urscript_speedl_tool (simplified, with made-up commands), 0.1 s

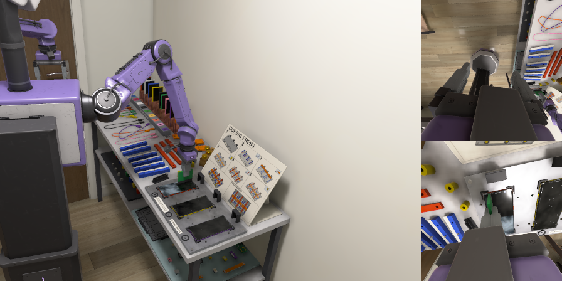R -36 867 1271, 0 100 -1, 52 -1 -86, 4. L -645 549 1443, 0 100 0, 95 0 32, 94. Base. Camera 923, 4 48 88, 100 -9 0

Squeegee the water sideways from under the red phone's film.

right: speedl(in_tool([-0.056, -0.043, -0.025, 0.00, 0.00, 0.00]), a=5)
right: rq_move(255)
left: speedl(in_tool([0.000, 0.000, 0.000, 0.00, 0.00, 0.00]), a=5)
left: rq_move(0)
set_base([0.000, 0.000, 0.00])
